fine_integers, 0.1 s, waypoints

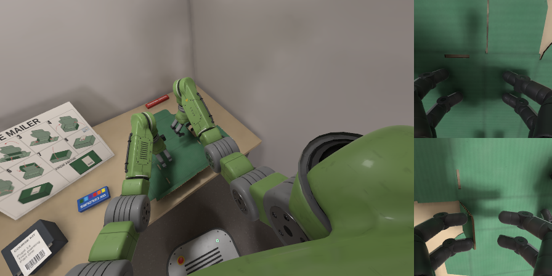R 615 -143 65, -2 10 -99, -24 97 11, 38, tips 18 -26 128, 18 28 130, -18 27 130, -18 -21 125. L 553 6 14, -1 -7 -100, 98 22 -2, 72, tips 18 34 141, 18 -55 143, -18 -37 143, -18 37 143. Base. Camera 90 -29 719, 54 -24 -81, -41 -91 0
61499,-14320,6475,3722,-31102,-1658,3778,1836,-2628,12817,1842,2750,12981,-1842,2713,12976,-1842,-2144,12510,55297,621,1435,19426,24201,-850,7246,1841,3357,14133,1842,-5489,14333,-1842,-3699,14275,-1842,3698,14275,0,0,0

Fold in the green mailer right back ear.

61321,-13196,4774,3595,-31042,-1961,4103,1837,-2898,13048,1842,2845,12981,-1842,2798,12967,-1842,-2820,12976,55164,782,-684,19164,24143,-629,7170,1853,3912,14263,1842,-4833,14632,-1842,-3769,14282,-1842,3888,14277,22,-26,-8
